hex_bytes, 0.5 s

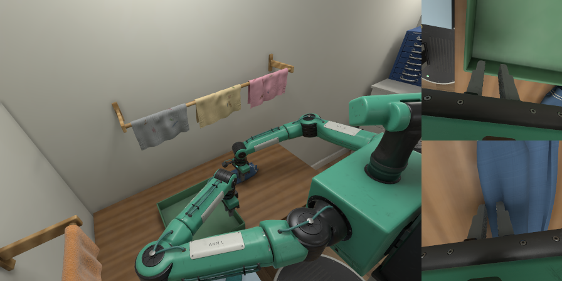R 59 919 842, 0 100 0, -46 0 89, 16. L -24 817 558, 0 100 0, -46 0 89, 22. Base. Camera 1730, -8 60 80, 99 13 0

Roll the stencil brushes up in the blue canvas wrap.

802885803800800800DB7800800800800800800CD4800800800
